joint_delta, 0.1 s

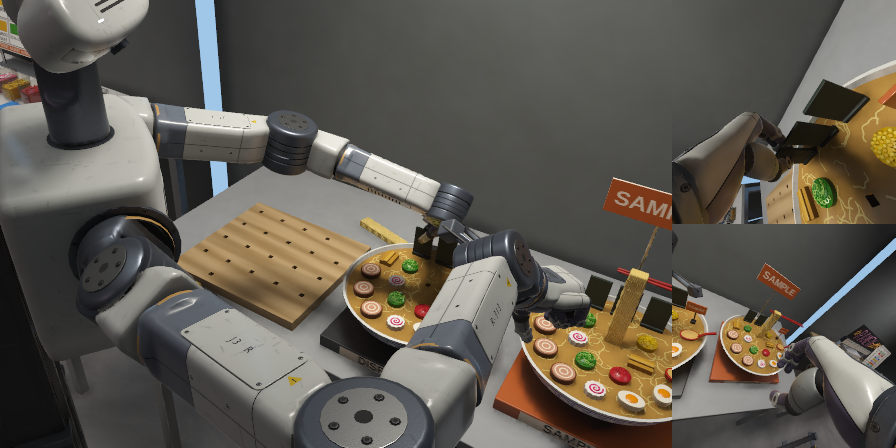R joints 123 72 -124 114 62 -46 51, 580 -328 311, 21 2 -98, 97 9 21, 35, tips 15 22 125, 24 71 125, 7 71 125, -10 40 66, -22 39 60. L joints 78 -2 -97 42 40 -95 71, 689 114 143, -21 46 -86, -85 -52 -7, 0, tips 15 -39 124, 23 -53 126, 6 -54 125, -10 -43 56, -22 -42 51. Torso joints 779. Base. Camera 44 -757 888, 36 74 -56, 91 -42 3

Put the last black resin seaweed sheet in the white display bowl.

R500500500500500500500501t500500500i500499500m500500500r500500500l500500500 Lt500495498i500503499m500503499r500500500l500500500 B500500500
